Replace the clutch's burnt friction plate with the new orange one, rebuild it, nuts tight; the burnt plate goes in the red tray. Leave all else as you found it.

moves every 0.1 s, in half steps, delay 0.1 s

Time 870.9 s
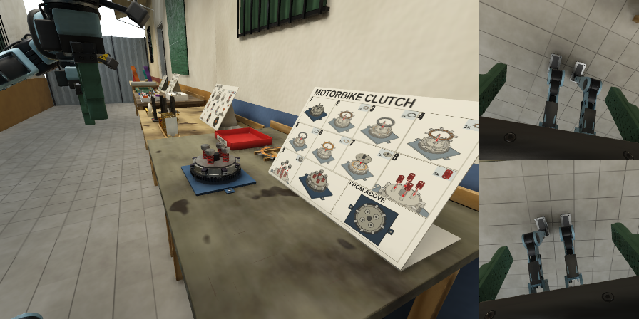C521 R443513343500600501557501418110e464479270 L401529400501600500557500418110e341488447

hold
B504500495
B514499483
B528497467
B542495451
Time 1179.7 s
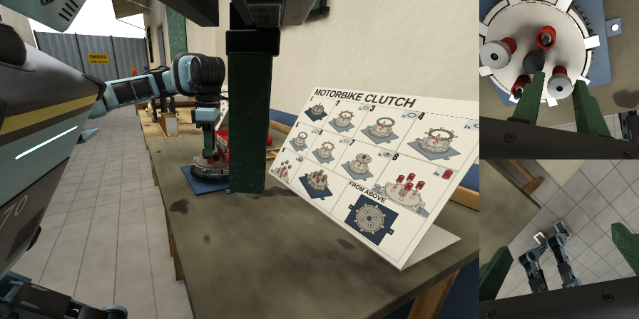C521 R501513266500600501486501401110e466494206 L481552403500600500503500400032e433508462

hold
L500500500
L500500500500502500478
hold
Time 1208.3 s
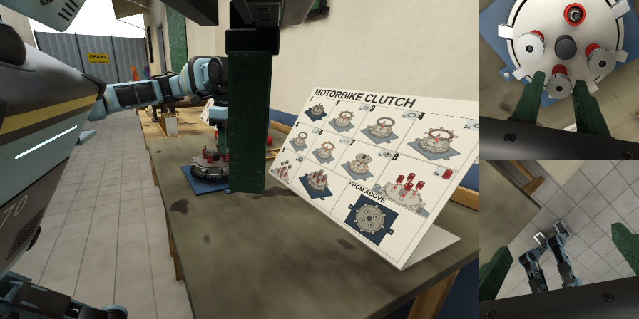C521 R501513266500600501486501401110e465494206 L492552407500600500536500593033e437514460

hold
L500500500500492500500
L500500500500452500500
L500500500500412500500
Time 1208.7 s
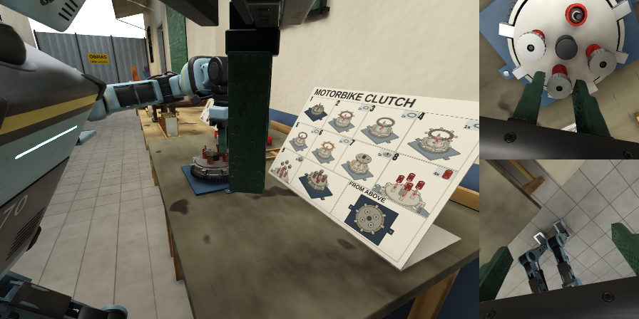C521 R501513266500600501486501401110e465494206 L492552407500600500530500595032e437514460

L500500500500392500500e496492502
L500500500500388500500
L500500500500386500500
Re500502500 L500502500500388500500e498492500
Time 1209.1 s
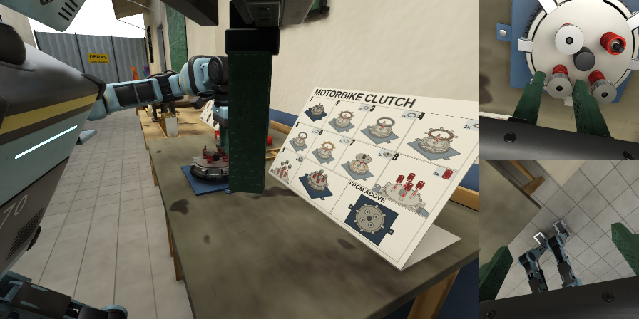C521 R501513266500600501486501401110e465494206 L492552407500600500453500588032e437513460

L500500500500388500500
L500498500502388500500
L500500500502388502500e500492500
L500500500500386500500
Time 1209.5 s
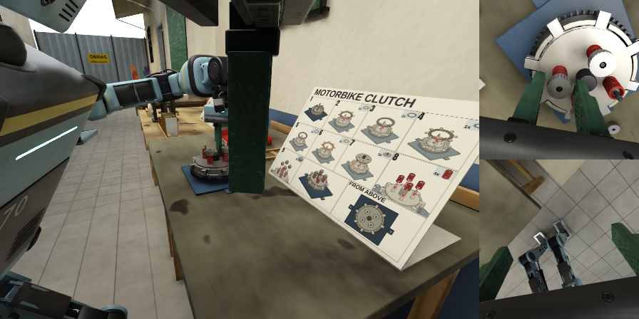C521 R501513266500600501486501401110e465494206 L492552407500600500403500524032e437512460

L500500500500386500500
L500500500500388500500e498494502
L500500500500388500500
L500500500500386500500e498490498
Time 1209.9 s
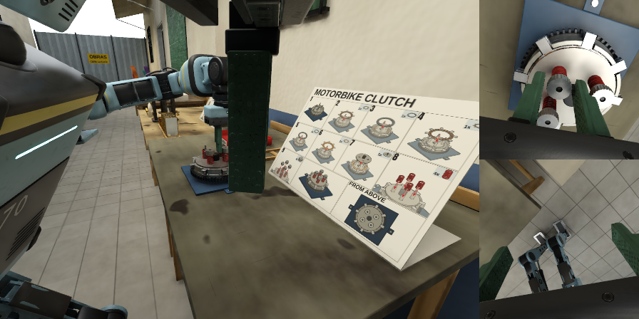C521 R501513266500600501486501401110e465494206 L492552407500600500417500444032e436510460

L498502500500388502500
L500498500502388500500
L500500500502388500500e500490498
L500500500500386500500
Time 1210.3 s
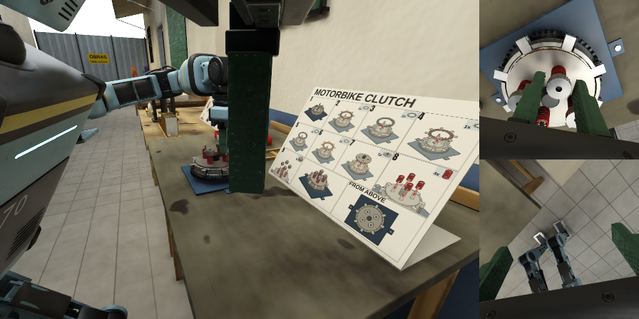C521 R501513266500600501486501401110e465494206 L492552407500600500486500401032e436509460

L500500500500386500500
L500500500500388500500e496488500
L500500500500388500500
L500498500500388500500
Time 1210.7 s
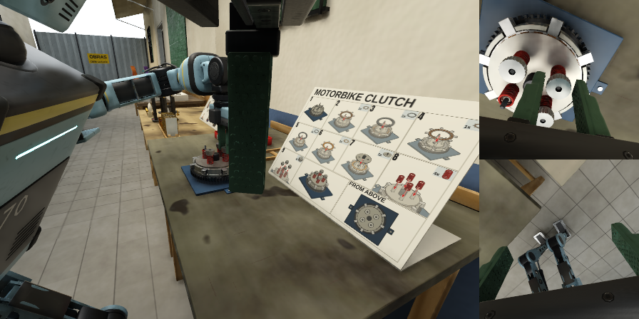C521 R501513266500600501486501401110e465494206 L492552407500600500565500424032e436507460

L500498500500388500500
L500500500502388500500e500490498
L500500500502388500500
L500500500500394500500
